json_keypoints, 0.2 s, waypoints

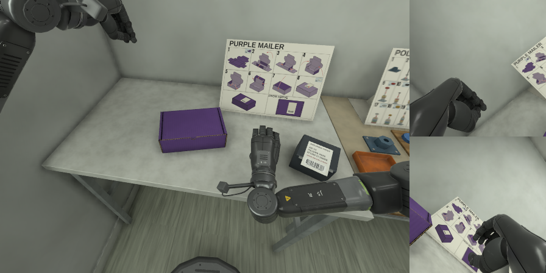R 496 -145 108, 84 -20 -50, 52 4 85, 24, tips 15 27 124, 21 66 125, 4 66 125, -13 67 122, -28 69 109. L 601 230 371, 48 -13 -87, -84 22 -50, 0, tips 14 -51 116, 24 -49 125, 3 -46 124, -13 -51 122, -28 -53 110. Base. Head 3 44. Camera 111 5 544, 67 4 -75, 5 -100 0
{"right": {"points": [395.2, -121.3, 168.4, 484.7, -146.3, 89.3, 507.6, -144.7, 127.2], "thumb": [15.1, 27.0, 124.3], "index": [20.8, 66.3, 125.1], "middle": [4.5, 66.3, 125.4], "ring": [-12.6, 67.4, 121.9], "little": [-27.5, 69.4, 109.0]}, "left": {"points": [543.3, 246.2, 474.7, 592.4, 232.3, 365.6, 609.2, 227.8, 375.6], "thumb": [14.1, -50.6, 116.1], "index": [24.3, -48.7, 125.2], "middle": [3.4, -45.6, 123.8], "ring": [-12.7, -51.0, 121.8], "little": [-27.9, -52.7, 109.7]}, "base": [0.0, 0.0, 0.000], "head": [0.052, 0.768]}

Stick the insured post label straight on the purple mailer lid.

{"right": {"points": [394.9, -121.3, 168.5, 484.4, -146.2, 89.3, 507.4, -144.6, 127.2], "thumb": [15.0, 26.7, 124.3], "index": [20.8, 65.6, 125.3], "middle": [4.5, 66.3, 125.5], "little": [-27.6, 69.2, 109.0]}, "left": {"points": [543.1, 246.0, 474.9, 592.1, 232.2, 365.7, 609.1, 227.7, 375.8], "thumb": [10.1, -42.4, 119.2], "index": [25.8, -53.7, 126.8], "middle": [2.9, -49.9, 125.7], "ring": [-12.7, -50.9, 121.8]}, "base": [-18.3, -3.6, -0.107]}
